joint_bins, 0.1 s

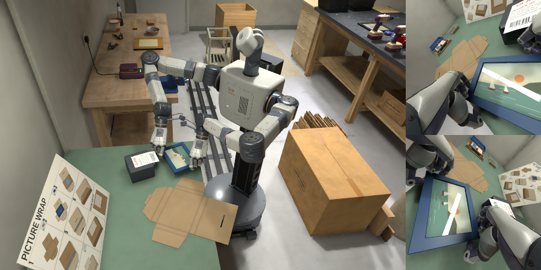R joints 105 60 -122 124 61 -39 42, 485 -179 905, 0 0 -100, 81 59 0, 30, tips 16 16 107, 16 78 108, 6 44 75, -10 40 66, -21 39 60. L joints 92 10 -104 117 59 -103 133, 434 -7 906, 0 1 -100, -90 -44 0, 31, tips 16 -15 108, 16 -79 107, 6 -43 74, -10 -40 66, -21 -39 60. Torso joints 669. Camera 1154 628 1900, -59 -49 -64, -66 75 4

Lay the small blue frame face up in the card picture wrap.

128 127 129 128 127 128 129 81 128 128 128 128 128 128 128 128 128 128 128 128 128 128 128 128 127 128 127 128 128 128 80 128 128 128 128 128 128 128 128 128 128 128 128 128 128 128 128
